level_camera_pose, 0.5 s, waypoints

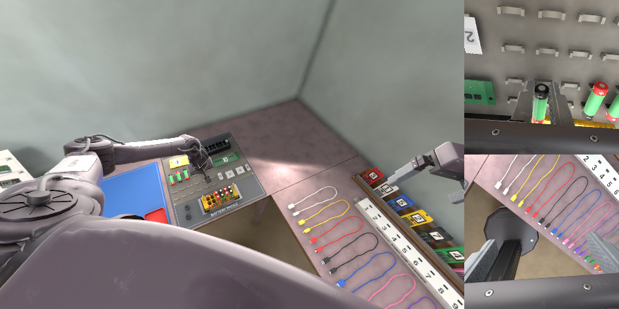R 429 352 156, 0 100 0, 94 0 -34, 110. L -159 767 435, -10 97 23, -91 0 -41, 17. Base. Head 20 54. Camera 1608, 0 82 58, 100 0 0
R607588289500600500594500466110 L460692359490597523409500459017 B500500500 E500500

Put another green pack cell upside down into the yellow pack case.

L463679350525596510432525431010
